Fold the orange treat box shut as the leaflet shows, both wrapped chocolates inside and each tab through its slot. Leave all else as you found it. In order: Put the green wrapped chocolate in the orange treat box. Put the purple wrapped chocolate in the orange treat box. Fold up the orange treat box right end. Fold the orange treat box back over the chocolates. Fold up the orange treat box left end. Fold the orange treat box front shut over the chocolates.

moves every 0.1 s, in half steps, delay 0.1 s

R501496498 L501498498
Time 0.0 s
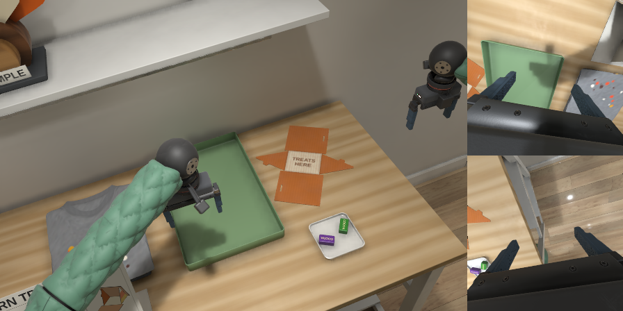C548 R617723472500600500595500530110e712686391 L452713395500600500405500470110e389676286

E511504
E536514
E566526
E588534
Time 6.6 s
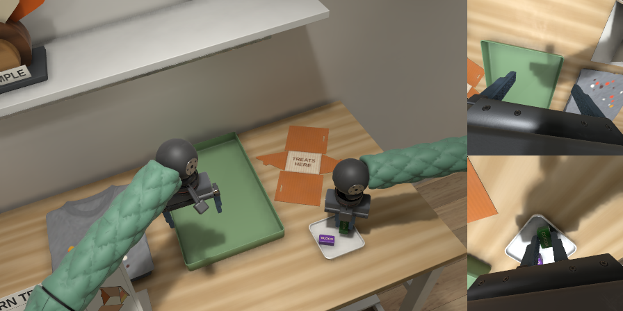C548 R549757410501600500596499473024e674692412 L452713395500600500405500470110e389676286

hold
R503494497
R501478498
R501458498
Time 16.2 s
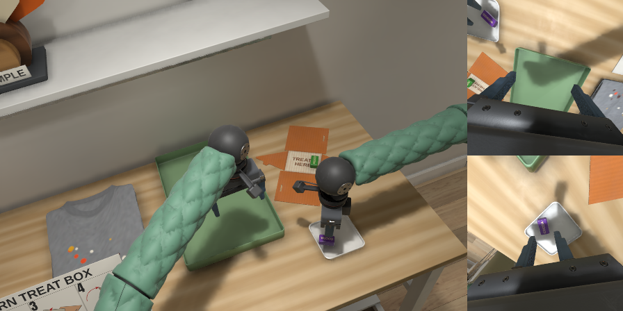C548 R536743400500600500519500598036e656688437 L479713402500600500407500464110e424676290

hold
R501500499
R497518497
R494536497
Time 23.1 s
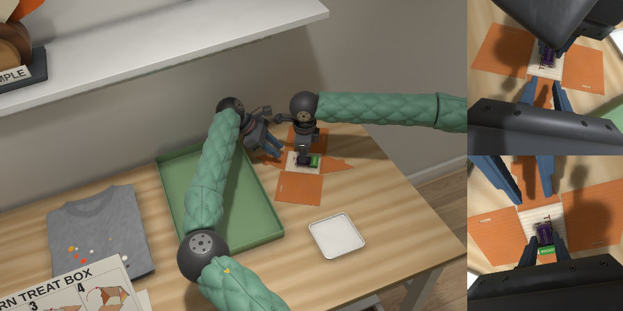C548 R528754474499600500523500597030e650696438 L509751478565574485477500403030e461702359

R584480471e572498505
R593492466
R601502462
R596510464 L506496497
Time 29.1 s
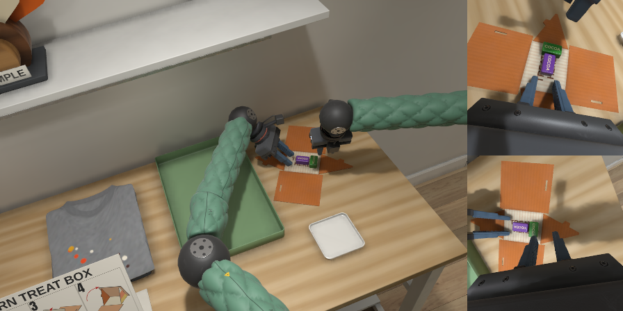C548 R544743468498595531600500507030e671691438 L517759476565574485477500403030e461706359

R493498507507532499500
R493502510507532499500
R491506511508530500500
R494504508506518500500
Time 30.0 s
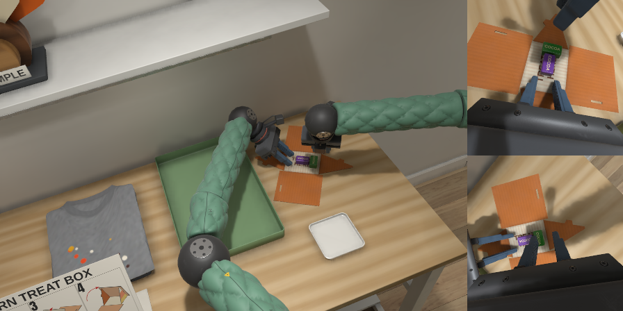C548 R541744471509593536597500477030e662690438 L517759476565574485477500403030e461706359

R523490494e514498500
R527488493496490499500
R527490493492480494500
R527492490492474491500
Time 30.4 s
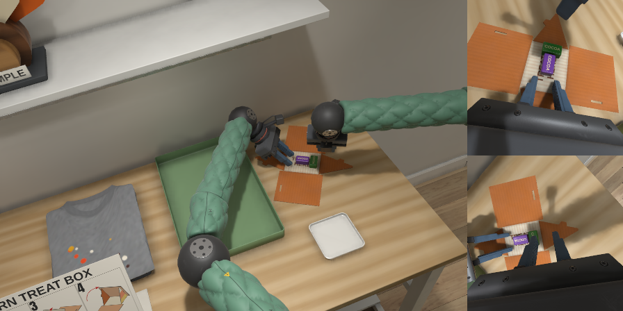C548 R545743470508593535598498483030e666689438 L517759476565574485477500403030e461706359

R526492489490470490500
R525494492489468491500
R524496490489466491500
R527498487489466491500
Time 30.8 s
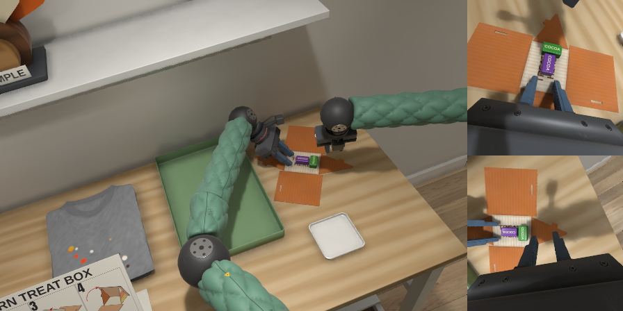C548 R551742468507595529599491506030e672689438 L517759476565574485477500403030e461706359

R527500487490466493500e517508500
R526504489490466493500e514506500
R524506487490468493500e514512500
R524508487489466494500e517516500
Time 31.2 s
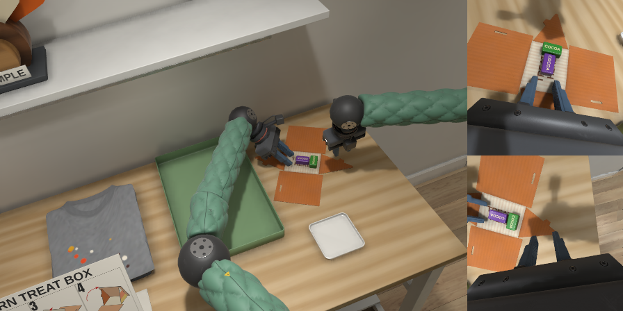C548 R556743466505597523594487533030e678689437 L517759476565574485477500403030e461706359

R524506487490466496500
R524506487490466496500
R523508486490466496500
R523508486490466496500
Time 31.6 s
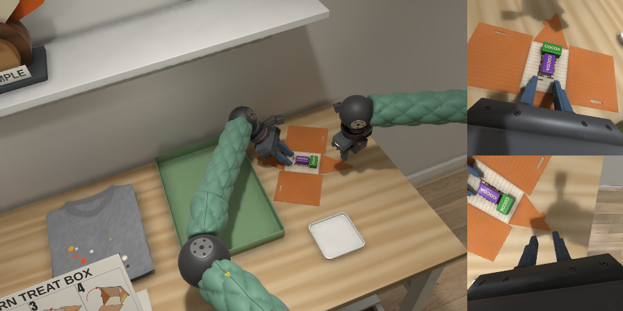C548 R561745463504598517581487557030e684690437 L517759476565574485477500403030e461706359

R524506487492466497500
R524506487492466497500
R521508487492464497500e513512499
R518514487490464499500
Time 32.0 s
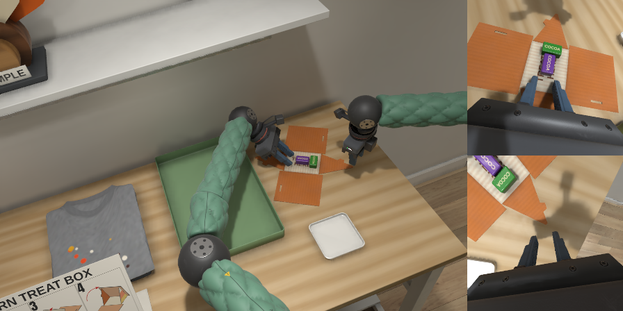C548 R566747461502599512566490574030e689693436 L517759476565574485477500403030e461706359

R516518490490466499500
R509522494490466499500
R503524494492466500500
R500524494493466501500
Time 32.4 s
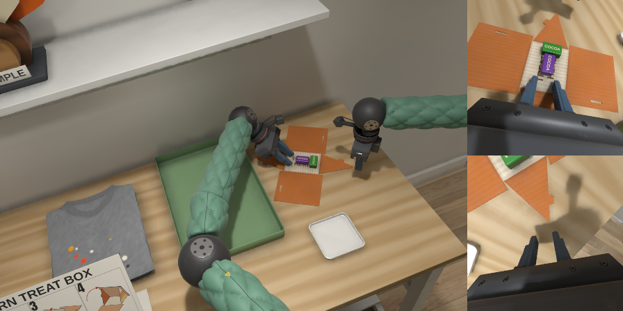C548 R569751459501600505543495590030e693696436 L517759476565574485477500403030e461706359

R500522497493468501500
R500512497494480500500
hold
hold
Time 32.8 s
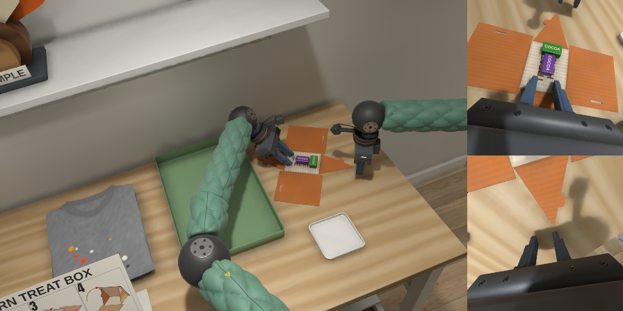C548 R569756459500600500522500597030e693700436 L518759476565574485477500403030e461706359

R500498500
R500502500e493502501
R499518499
R496532499
R494528500
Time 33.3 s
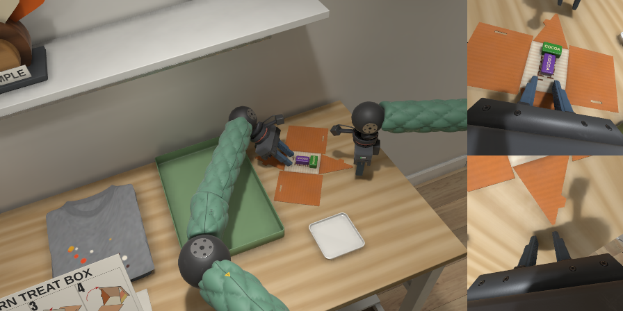C548 R569758459500600500523500597030e693700436 L518759476565574485477500403030e461706359

R494514500
R492504500
R486504503
R484504501
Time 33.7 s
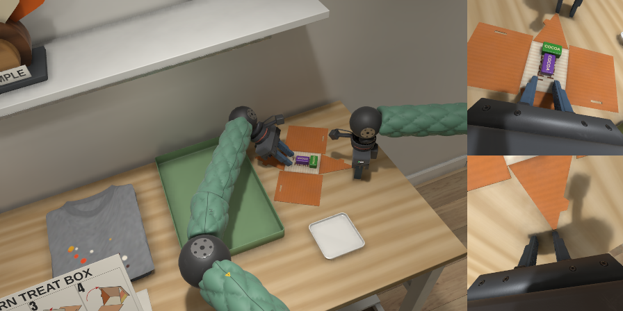C548 R568761459500600500523500597029e692702436 L518759476565574485477500403030e461706359

R489502500
R490498499501498501500
R490492499
R487484499
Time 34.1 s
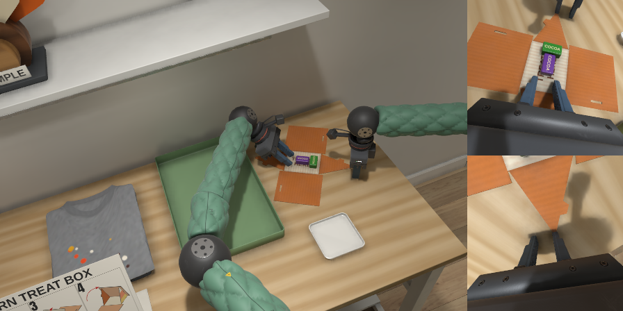C548 R567761460501600500523500597030e690702436 L517759476565574485477500403030e461706359

R487476499501500504500
R487468499504498516500
R486464500506498528500
R484462501508498534500e535512493
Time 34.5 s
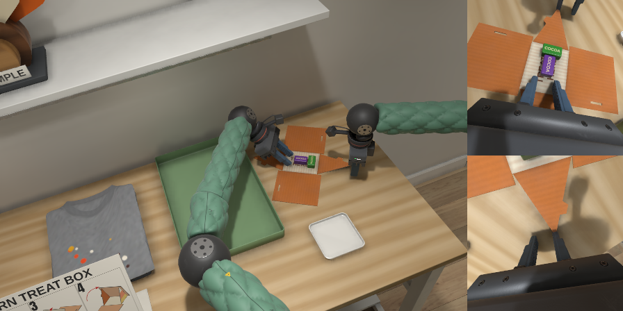C548 R565757460497600501523500597030e691701436 L517759476565575485477500403030e461706359

R483462503508498534500
R475460503508498534500
R473464504507500533500
R467468504506500528500
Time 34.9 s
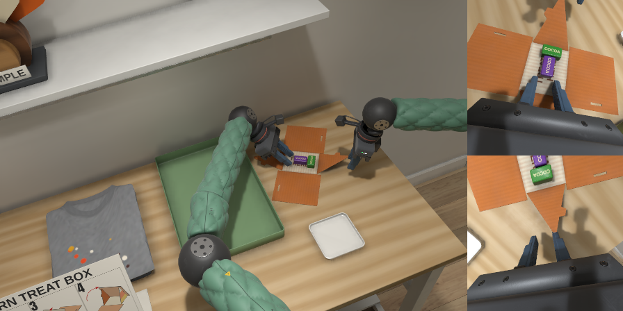C548 R562751460476597506522500597030e700703434 L517759476565575485477500403030e461706359

R465472507506502523500
R472482506501514513500
R483490506494528503500
R489494506492534497500e467490510
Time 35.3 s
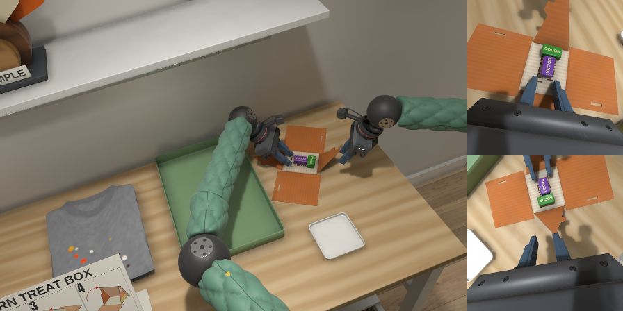C548 R554745462458590511527501596030e701705434 L517759476565574485477500403030e461706359

R490494504493534493500
R489492506493534493500
R489494506493536493500
R489496503494536494500
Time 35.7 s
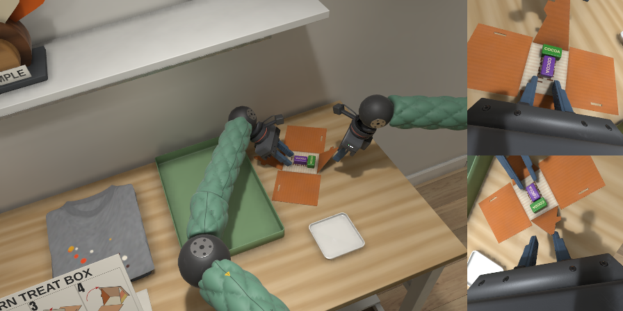C548 R552744464465592515551505586030e696702435 L517759476565574485477500403030e461706359

R490496501497534494500
R489494503497534494500e459490507
R489494503496534496500e456490507
R489496503497534494500e460492505
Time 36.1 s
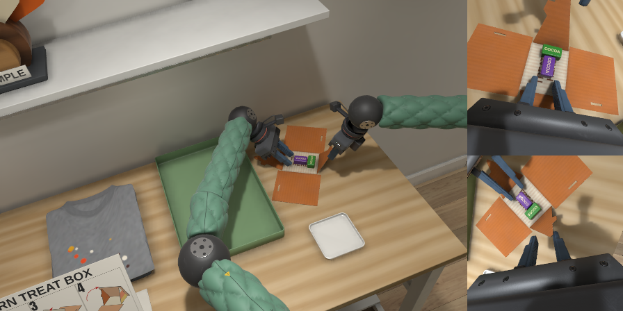C548 R549743465474594520572505569030e688699437 L517759476565574485477500403030e461706359

R489496503499534496500
R489496506500536497500
R489496506500534497500
R490498504501534496500
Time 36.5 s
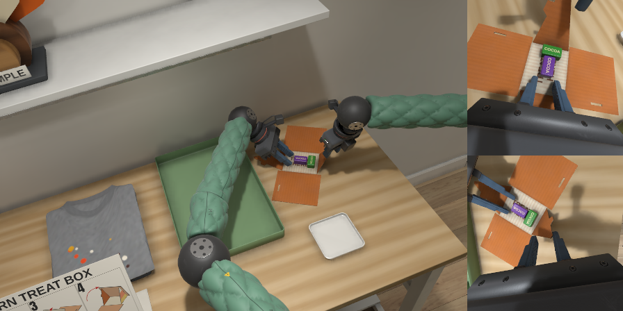C548 R547743466483595524588503548030e681696438 L517759476565574485477500403030e461706359

R491498506503534497500
R490496504503534497500e458496503
R491496506503532497500e462492501
R491496506504532499500
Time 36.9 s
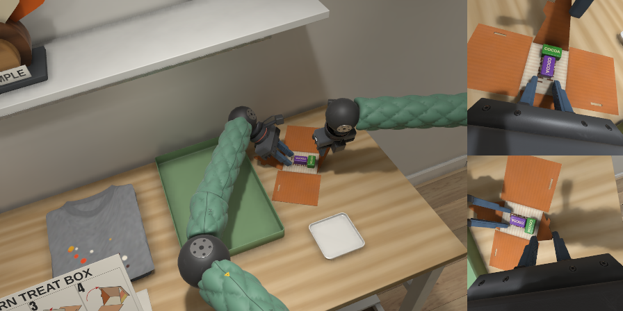C548 R545743467491596528597501526030e674694438 L517759476565574485477500403030e461706359

R491498506506534500500
R491498506506534500500
R493500507506532500500
R493504510507532499500
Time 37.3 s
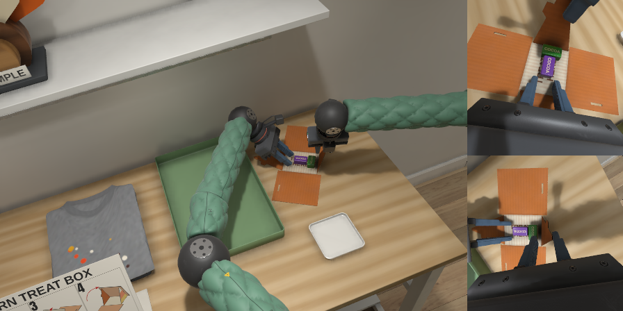C548 R542743469501594533600499498030e667692438 L517759476565574485477500403030e461706359

R491506511508530500500
R494504508506518500500
R500500503
hold
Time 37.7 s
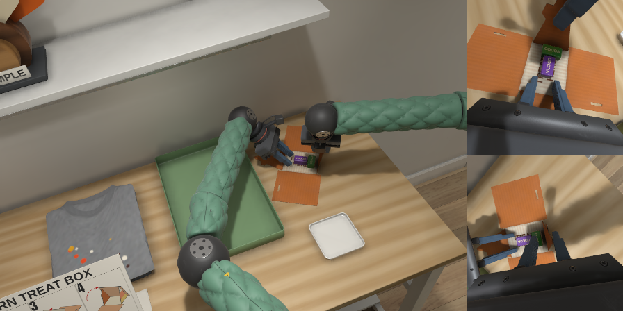C548 R540744472509593536597500478030e662693438 L517759476565574485477500403030e461706359

hold
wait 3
R504498499
hold
hold
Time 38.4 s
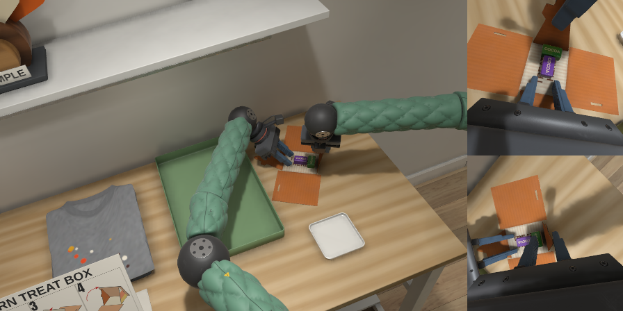C548 R541744472509593536597500478030e662693438 L517759476565574485477500403030e461706359

hold
R497496500499500501493 L504504496500500500493
R493498501e483504500 L504502496
R494498500500502500500 L504498496
R500496497500502500493 L503496497499500501493
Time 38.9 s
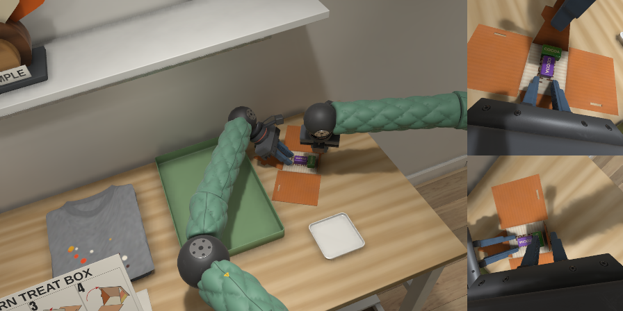C548 R540745472508593536597500478023e661693438 L517759476566574485477500403023e461706359

R503498497500500500500 L503492497
R504496499500500500494 L503488500501500501493
L501486499
R501496499501500501497 L500488497500500500497
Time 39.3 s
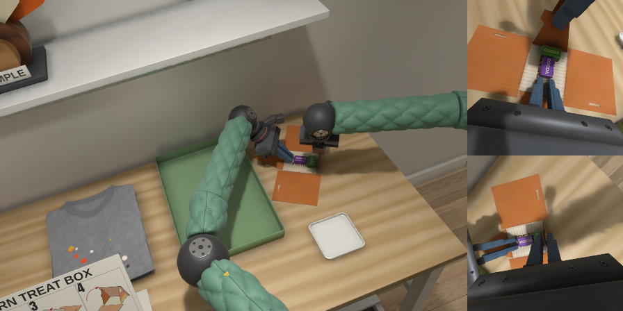C548 R540744472509593536597500477010e661692438 L517758476565574485477500403010e461706359

L500490497
R501498499500500500497 L501490499500500500497
L501490499
R504498499500498500500 L503486500
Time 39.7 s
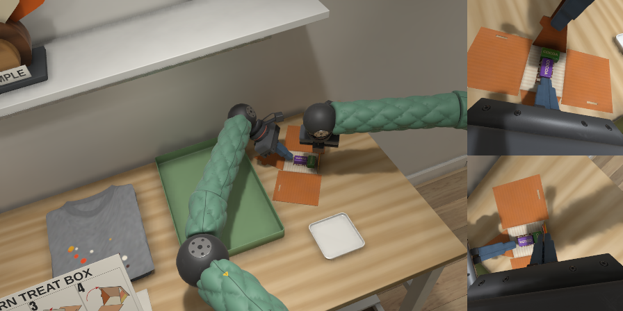C548 R540744472509593536597500477001e661692438 L517756476565574485477500403000e460705359

R511498500500494500500 L508474509501494507500
R520496503500488500500 L515464518503488514500
R527496504500484500500 L524468527503484520500e532466527
R532496507500480500500 L527478535504480521500e538468533
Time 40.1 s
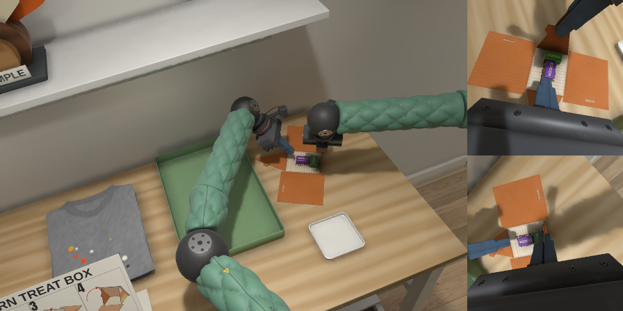C548 R542744473506593537599500483001e664692438 L519751479561579490483500401000e461701359

R535496507500476500500 L524490541503478523500e544476533
R537498506500474500500 L521496541501474521500e547482538
R538498504500474500500 L520496540501474521500e548482537
R538496504500474500500 L515498535500472523500e549478536
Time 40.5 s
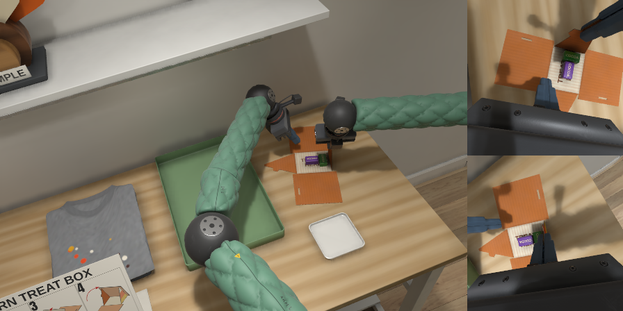C548 R550744474500593537600500501001e674693438 L524749488548588500501499400000e467692364

R540496503500472500500 L515498533498472524500
R540498500500472500500 L513500530497472523500
R537498500500474500500 L514502528496472521500
R534496500500474500500 L515506527496474521500
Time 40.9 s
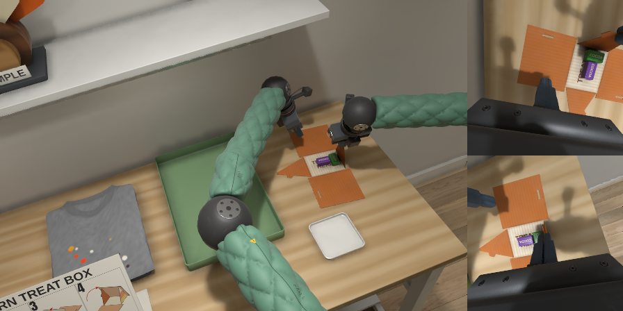C548 R558744475492593536597500522001e686694437 L527750496532595506522499402000e475684369

R531496500500476500500 L514508526496476521500
R528498497500478500500e528506494 L515510524494478523500
R524498496500482500500 L514514526491482523500
R517498494500486500500 L513512524491486520500
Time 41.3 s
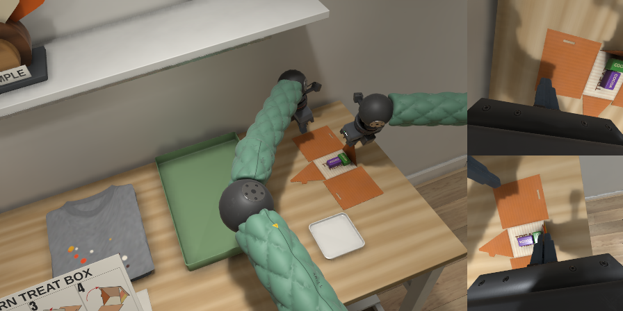C548 R564744476486593534593500537001e697695435 L530752501517598507537500407000e487680375

R510502496501492499500 L506512525491492520500
R501504499 L501508524491498520500
R499504499 L501502513
L499498501499500504500
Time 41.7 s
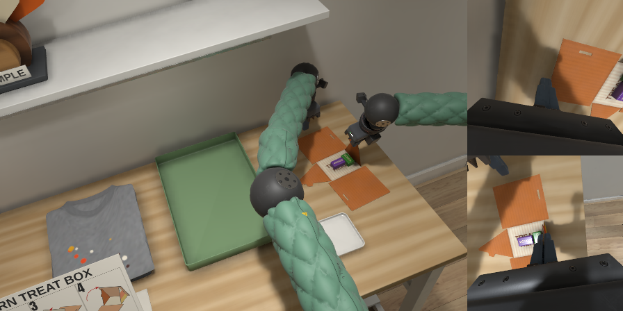C548 R567744475484593534590500544001e700695434 L532755508501600500543499410000e503682384

hold
hold
L503518497
L506534497503502500500e524536516
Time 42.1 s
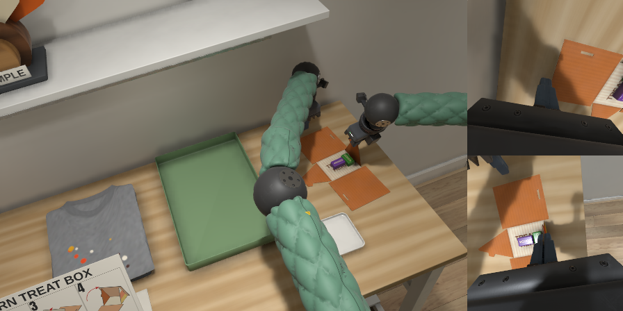C548 R567744475484593534590500544001e700695434 L532756508500600500544500410000e505683384

L506530494
L503508492
L503500489
L504500487
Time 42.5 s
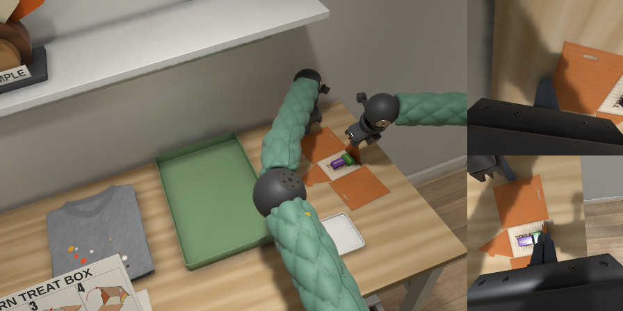C548 R567744475483593534590500544001e700695434 L533761508500600501543501410000e504684384

L503500489
L501498490
L503494489
L504488490
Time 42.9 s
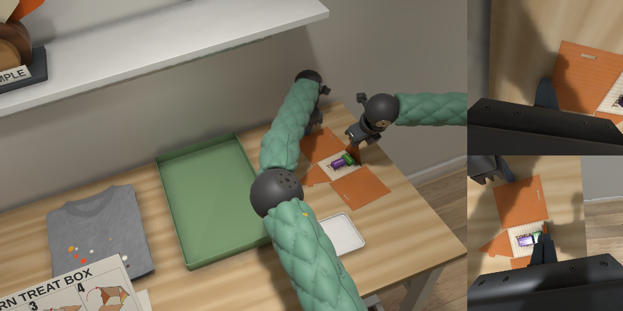C548 R567744475484593534590500544001e700695434 L533761506500600501543501410000e503683384

L506478492
L506470489
L507464487493500496500
L509458486487500493500
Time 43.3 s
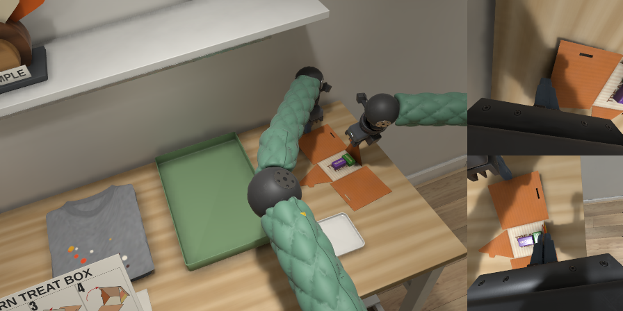C548 R567744475484593534590500544001e700695434 L534757506499600501543502410000e502681383

L504452484483500491500
L506450480479500490500
L509454475477500489500e555518524
L513456470477500489500e552518521
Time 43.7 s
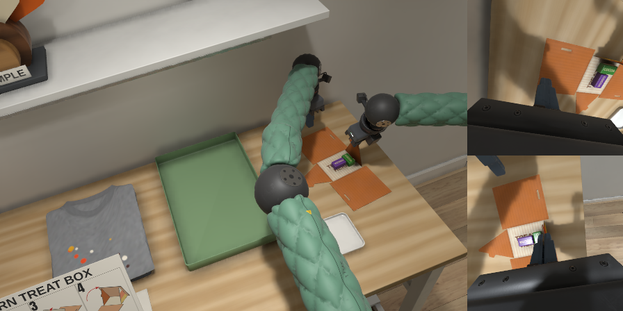C548 R567744475484593534590500544001e700695434 L536747502507599487542485411000e506681384

L513458465479500490500
L517466458477500489500
L520474452480496480500
L523482449483492472500
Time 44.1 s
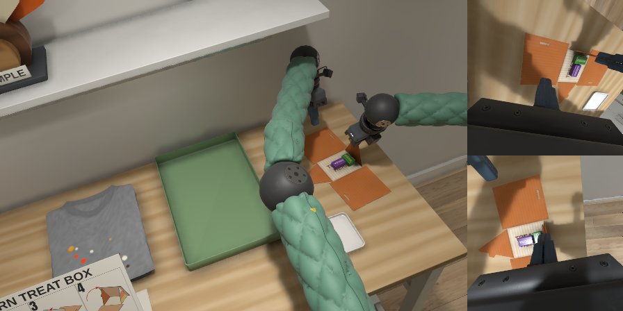C548 R567744475484593534590500544001e700695434 L539740496514595473541470414000e508680385

L519490448486490469500
L520496449487488467500e456536487
L519500453489486469500e458538489
L520502455489486469500e456544484
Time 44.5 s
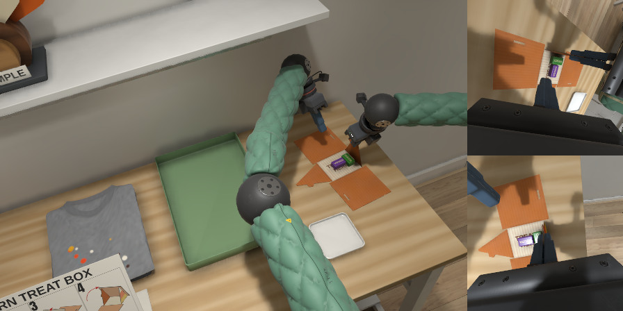C548 R567744475484593534590500544001e700695434 L544737485536586465538452421000e496683380

L517504460494486475500
L514504466500486480500
L513502470504488484500
L510502476506492489500
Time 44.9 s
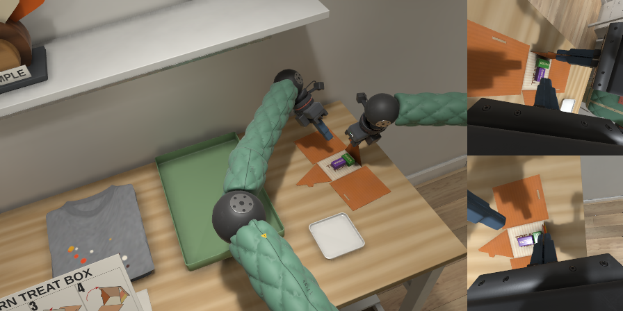C548 R567744475484593534590500544001e700695434 L548739476556576467535442427000e482688374

L507502482503496494500
L507502484
L504500487
L501500487
